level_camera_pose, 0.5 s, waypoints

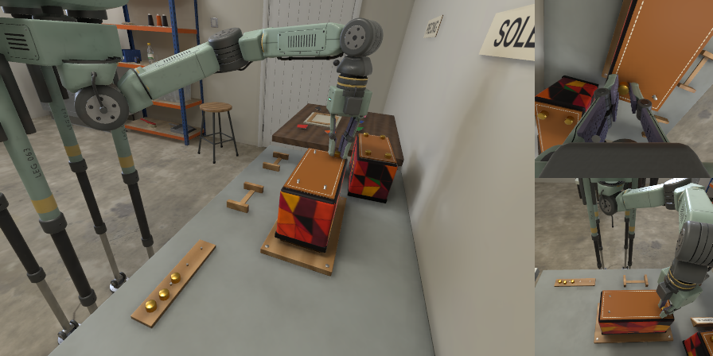R 192 240 590, 0 100 0, -100 0 0, 16. Base. Camera 1209, 3 49 87, 100 -6 0
R548560397500600500400500500016 B500500500

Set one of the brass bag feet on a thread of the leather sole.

R548560397500600500465500594011
